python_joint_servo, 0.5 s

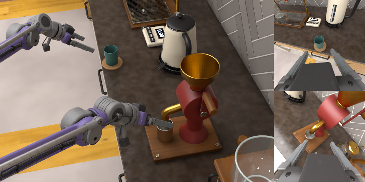R joints 12 -13 98 -10 39 -11, 469 -308 190, 66 -27 -71, -4 -94 33, 80. L joints 8 26 94 33 47 -48, 699 181 157, 64 -30 -71, -43 -90 0, 80. Torso joints 290. Camera -265 -761 1204, 57 41 -71, 55 -83 -4
right.servo_j([0.204, -0.234, 1.708, -0.183, 0.673, -0.185])
right.gripper.move(0.080)
left.servo_j([0.134, 0.456, 1.633, 0.571, 0.819, -0.831])
left.gripper.move(0.080)
torso.move(0.290)

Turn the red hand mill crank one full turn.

right.servo_j([0.278, -0.254, 1.524, -0.239, 0.641, -0.540])
left.servo_j([0.133, 0.457, 1.633, 0.570, 0.819, -0.830])
